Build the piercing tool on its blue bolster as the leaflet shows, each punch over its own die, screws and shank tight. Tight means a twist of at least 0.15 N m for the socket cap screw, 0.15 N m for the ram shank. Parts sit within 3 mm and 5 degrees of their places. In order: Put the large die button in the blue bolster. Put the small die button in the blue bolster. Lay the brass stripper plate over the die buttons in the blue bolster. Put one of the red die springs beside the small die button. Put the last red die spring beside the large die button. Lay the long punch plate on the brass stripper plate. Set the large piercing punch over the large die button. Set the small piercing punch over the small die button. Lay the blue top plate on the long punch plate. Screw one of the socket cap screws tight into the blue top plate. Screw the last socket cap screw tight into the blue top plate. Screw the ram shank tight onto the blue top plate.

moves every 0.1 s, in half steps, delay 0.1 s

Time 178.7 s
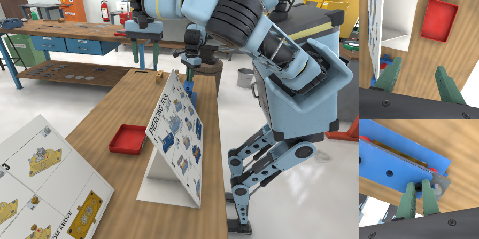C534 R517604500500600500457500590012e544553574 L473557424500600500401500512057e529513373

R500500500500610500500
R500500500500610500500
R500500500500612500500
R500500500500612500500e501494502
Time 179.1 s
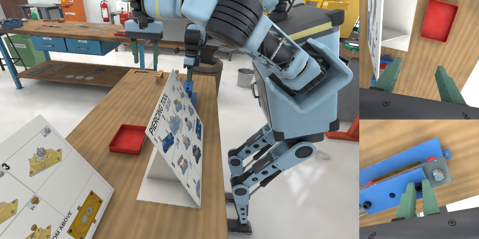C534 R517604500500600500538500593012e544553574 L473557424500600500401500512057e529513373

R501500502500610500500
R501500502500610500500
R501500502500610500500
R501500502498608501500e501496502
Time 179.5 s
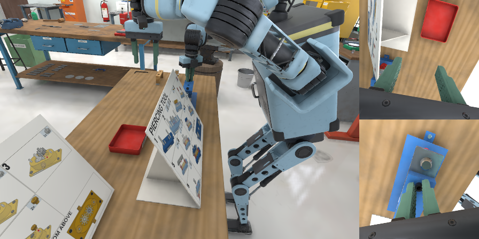C534 R517604500500600500597500524012e544552574 L473557424500600500401500512057e529513373

R501500502498610501500
R501500502499612498500
R501500502499610498500
R501500502500610500500e499494498
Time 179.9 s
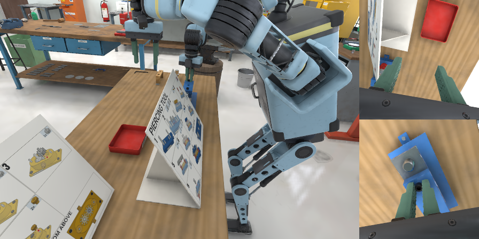C534 R517604500500600500589500454012e544552574 L473556424500600500401500512057e529514373

R503500501500610500500
R503500501499610498500
R503500501499610498500
R503500501499612498500e499494496
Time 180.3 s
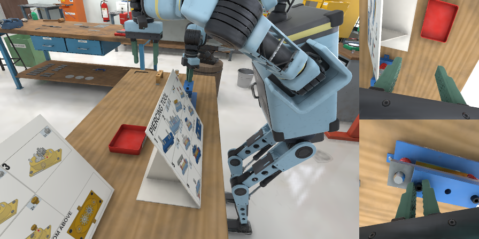C534 R517604500500600500525500403012e544552574 L472557424500600500401500512057e529514373

R503500501499610498500
R503500501499610498500
R502500499499610498500
R502500499499610498500e499494498
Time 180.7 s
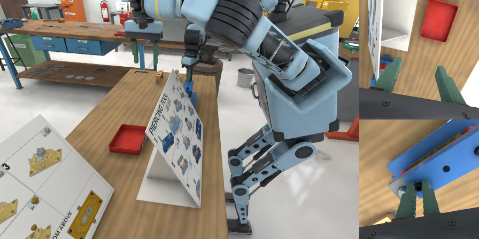C534 R517604500500600500445499416012e544551574 L473557424500600500401500512057e529513373

R502500499499610498500
R502500499499610498500
R502500499499604498500
R502500499499562498500
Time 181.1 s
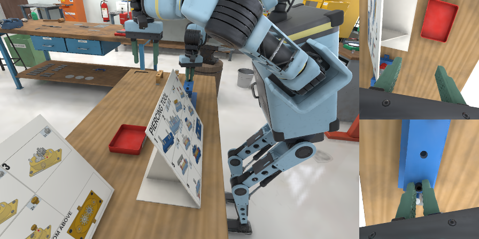C534 R517604500500600500401500484012e544551574 L473557424500600500401500512057e529513373

R502500499500522500500
hold
hold
R502500499500500500510
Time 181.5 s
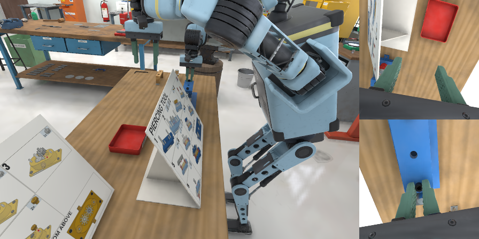C534 R517604500500600500400500503012e544551574 L473557424500600500401500512057e529513373

R502500499500498500508
hold
hold
R498500501500494500500
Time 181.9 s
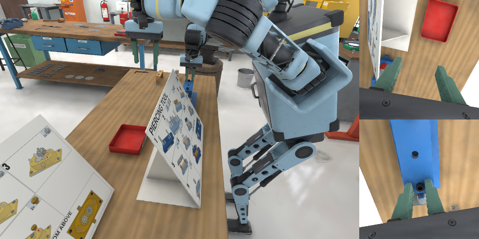C534 R517604500500600500400500502020e544551574 L473556424500600500401500512057e529513373

R498500501500456500500
R500500500500416500500e499496498
R500500500502398499500
R500500500500396500500
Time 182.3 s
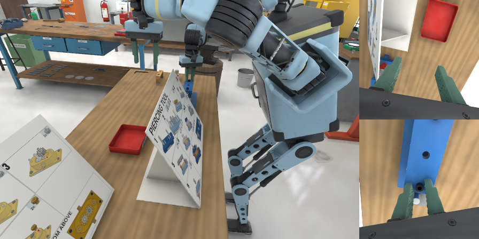C534 R517604500500600500408500461020e544551574 L473556424500600500401500512057e529513373

R500500500500394500500
R500500500501396502500
R500500500501394502500e500498500
R500500500500394500500
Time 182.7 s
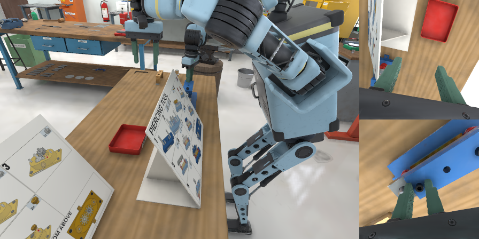C534 R517604500500600500464500407020e544551574 L473557424500600500401500512057e529513373

R500500500500396500500
R500500500500396500500
R500500500500394500500e500498500
R500500500500396500500
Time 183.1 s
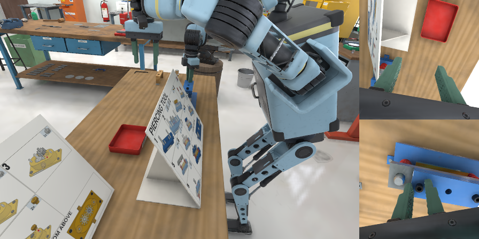C534 R517604500500600500541500409020e544552574 L473557424500600500401500512057e529513373

R500500500501394502500
R500500500501394502500
R500500500500396500500
R500500500500396500500e499496498
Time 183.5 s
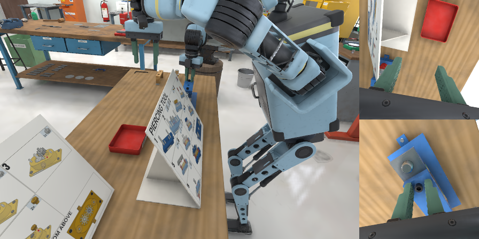C534 R517604500500600500597500475020e544552574 L473556424500600500401500512057e529513373

R500500500500394500500
R500500500500402500500
R500500500500440500500
R498500501500480500500
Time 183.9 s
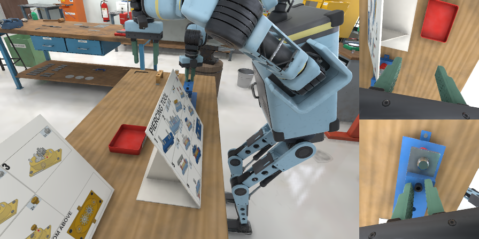C534 R517604500500600500593500537020e544552574 L473557424500600500401500512057e529513373

R500500500500496500500
R500500500500500500480
hold
hold
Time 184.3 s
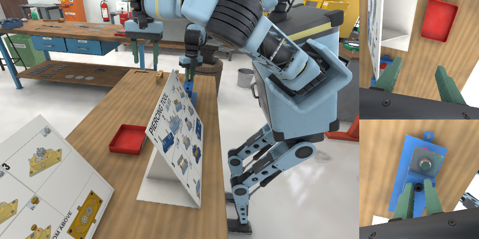C534 R517604500500600500591500541012e544552574 L473557424500600500401500512057e529513373

hold
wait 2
R500500500500544500500
R500500500500588500500
R500500500500602500500e500494500
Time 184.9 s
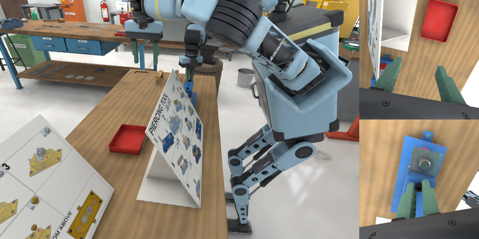C534 R517604500500600500596500528012e544552574 L473557424500600500401500512057e529513373

R500500500499604498500
R500500500499604498500
R500500500500604500500
R500500500500604500500e500494500
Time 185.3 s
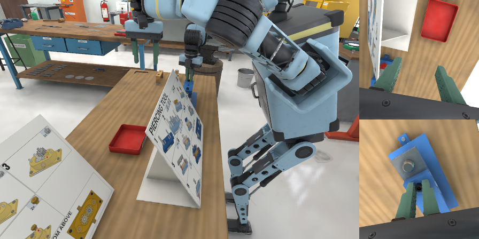C534 R517604500500600500588500453012e544552574 L473556424500600500401500512057e529513373

R500500500500604500500
R500500500500604500500
R500500500500604500500
R500500500500604500500
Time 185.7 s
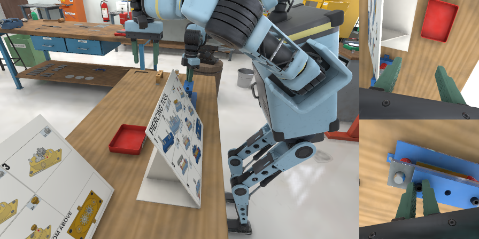C534 R517604500500600500529500404012e544551574 L473557424500600500401500512057e529513373

R500500500500604500500e500494500
R500500500500606500500
R502500499500606500500
R502500499499606498500
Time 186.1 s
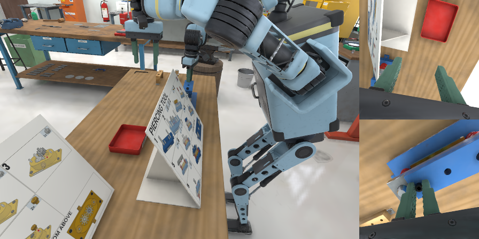C534 R517604500500600500453500412012e544551574 L473557424500600500401500512057e529513373

R500500500499604498500e500494500
R501500502500604500500
R501500502500598500500
R501500502500562500500
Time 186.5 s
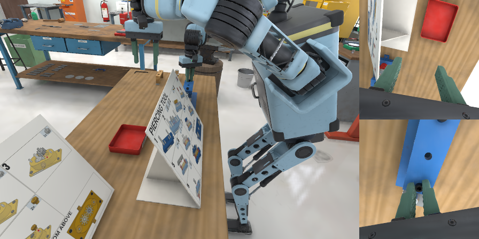C534 R517604500500600500404500472012e544550574 L473557424500600500401500512057e529513373

hold
R502500499500504500500
hold
hold
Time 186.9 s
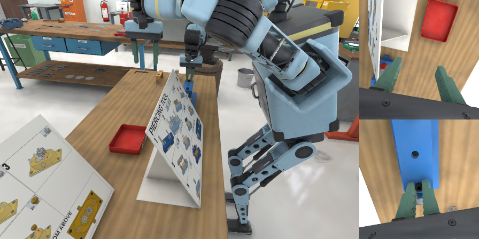C534 R517604500500600500400500499012e544550574 L473557424500600500401500512057e529513373

R502500499500500500510
hold
hold
hold
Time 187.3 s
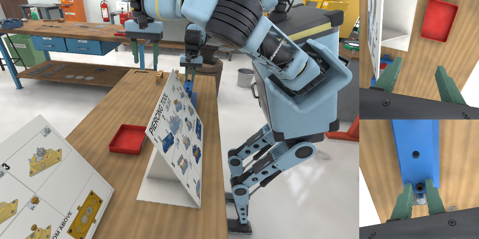C534 R517604500500600500400500499022e544550574 L473557424500600500401500512057e529513373

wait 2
R498474501
R497450505500492500523
R493456525500468500500
R489478547500444500500
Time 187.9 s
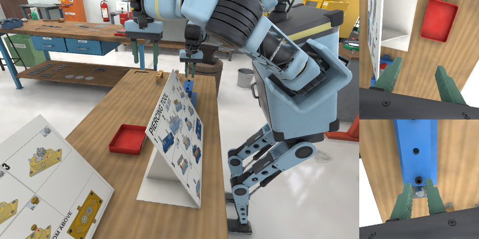C534 R517597501500600500400500493030e544548574 L473556424500600500401500512057e529513373

R485496561500430500500
R484508564500426500500
R485512561502424499500e532504536
R485512559502424499500
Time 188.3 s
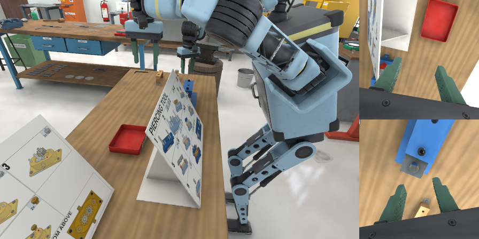C534 R513597516500600500422500438045e552549584 L473556425500600500401500512057e529513373

R483512560501424502500
R486514563500424500500
R484512564500424500500
R483512562501424502500
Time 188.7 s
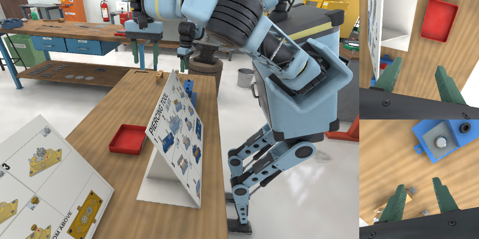C534 R510600529501600500468500405045e559551590 L473557425500600500401500512057e529513373

R485512561501424502500
R485512561502424499500
R485512561502424499500e522500516
R483512562500422500500e524498518
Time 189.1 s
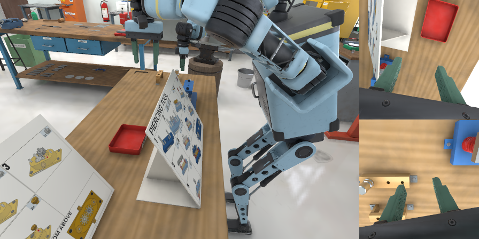C534 R507602541500600500517500402045e564552594 L473556424500600500401500512057e529513373

R483512562500422500500
R485514561501424502500
R486514563501424502500
R485512561500424500500
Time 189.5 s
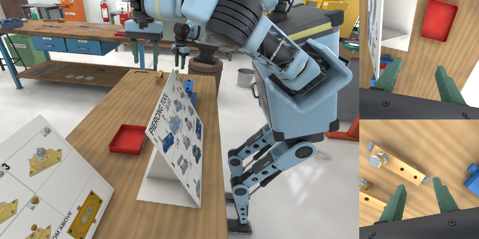C534 R503605556500600500574500433045e570553598 L473556424500600500401500512057e529513373

R485512561500426500500
R484512557502428499500
R488510548502440499500
R492506534500458500500
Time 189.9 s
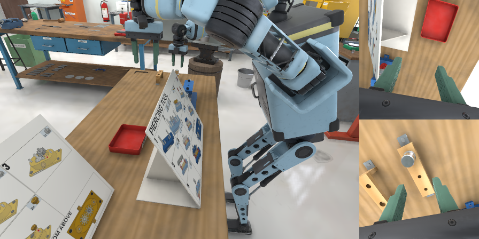C534 R500608568500600500596500474045e572554599 L473556424500600500401500512057e529513373

R495502518501478502500
R499500504
hold
R500500500500500500500
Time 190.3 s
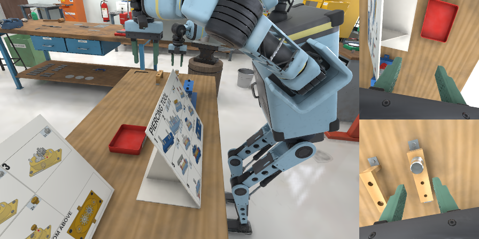C534 R499608571500600500599500488045e573555600 L473557424500600500401500512057e529513373

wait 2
R503518516
R504536528e510504505
R504552526
R500556515500500500500
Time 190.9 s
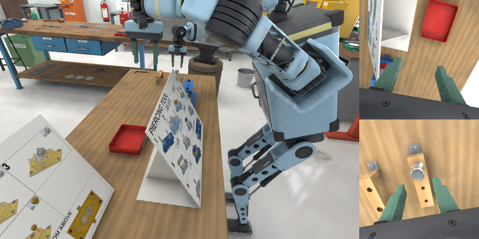C534 R500612574500600500599500488045e574555600 L473557424500600500401500512057e529513373

R502552506
R500538500
R499520498
R500506500
